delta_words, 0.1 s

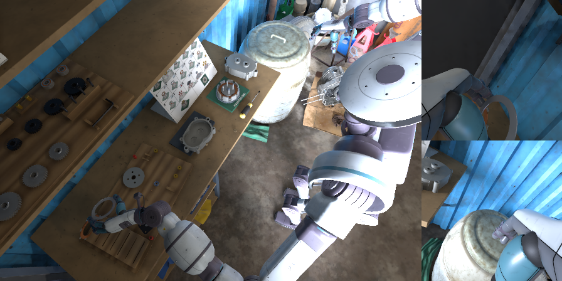R 566 1034 1074, 1 100 0, -68 0 73, 119, tips 21 -14 152, 30 130 154, 6 130 155. L -487 1015 188, -73 44 52, 61 7 79, 100, tips 21 3 153, 34 -119 155, 9 -118 155. Base. Camera 1185, -5 90 43, 100 5 0

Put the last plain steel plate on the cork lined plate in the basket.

R right 0t500500500 L right 32 up 7 away 40 tipnear 5 cw 8 tipright 4 close 15t501491501i499504501m500505500 B500500500
